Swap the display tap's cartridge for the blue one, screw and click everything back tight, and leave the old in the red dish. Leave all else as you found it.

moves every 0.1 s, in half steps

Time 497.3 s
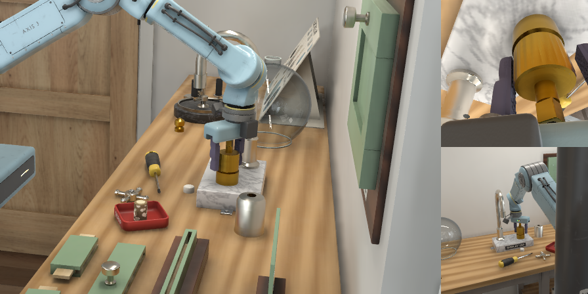C519 R516628599500600500424500435053e443542612

R488500513500414500500
R484500512500394500500
R479500508500392500500
R477498501500390500500
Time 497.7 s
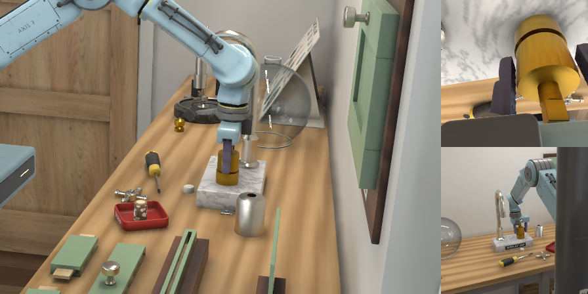C519 R512628602500600500498500400053e440539607

R476498497500390500500
R480500492500390500500
R481500488500390500500
R484500485502390501500
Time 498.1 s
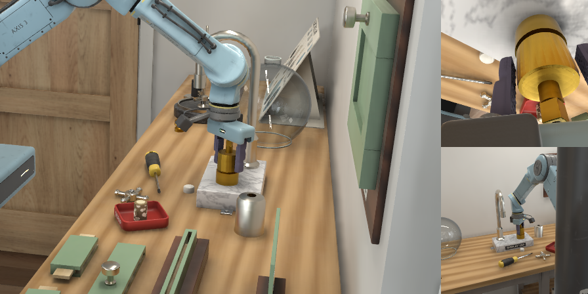C519 R508628600500600500573500431053e437536598

R485500481502392501500
R490500476501392498500
R497500476501394498500
R501500477500396500500
